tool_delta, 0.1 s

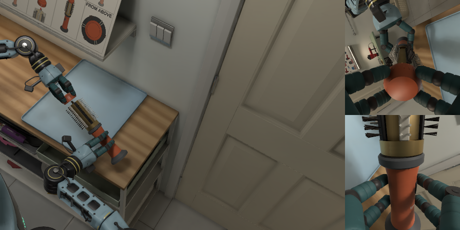R -86 1098 641, 57 24 79, 54 -83 -14, 34, tips 19 -25 130, 19 25 130, -19 24 130, -19 -24 130. L -202 1011 732, 67 51 -54, -23 83 50, 29, tips 19 23 108, 19 -22 109, -19 -22 109, -19 22 108. Base. Camera 1213, 11 81 57, 99 -13 0

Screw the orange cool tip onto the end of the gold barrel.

R501501499500500500485t500531487i499454471m499455471r499545471 L500500507500500500485t500493497i500509495m500510495r500490495 B500500500
